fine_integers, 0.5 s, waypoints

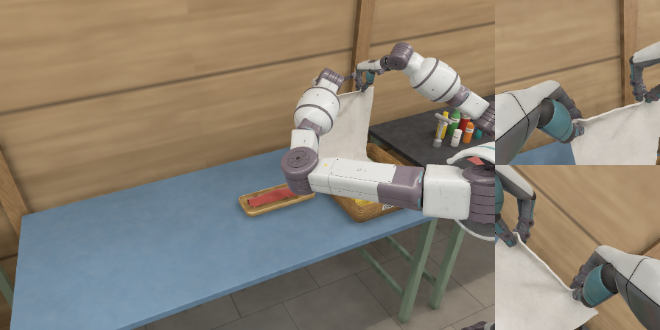R 927 -70 1199, 29 -4 -96, 93 23 27, 0, tips 18 49 153, 31 61 154, 6 63 154. L 915 121 1187, 26 -38 -89, -96 -3 -27, 0, tips 22 -47 153, 30 -66 155, 7 -60 154. Base. Camera -440 1015 1898, 78 -30 -55, -38 -92 -4
92714,-6995,119932,17937,22516,2150,0,1846,4924,15263,3077,6102,15426,575,6275,15447,91461,12112,118709,20829,-21292,7193,0,2222,-4659,15327,2975,-6552,15529,669,-6015,15404,0,0,0

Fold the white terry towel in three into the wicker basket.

90675,-7173,117976,17935,22514,2165,0,2591,8178,13782,2851,3990,14419,689,5109,14870,89346,12030,116774,20840,-21313,7207,22,2596,-8159,13779,2857,-4123,14364,704,-4942,14815,1,10,1
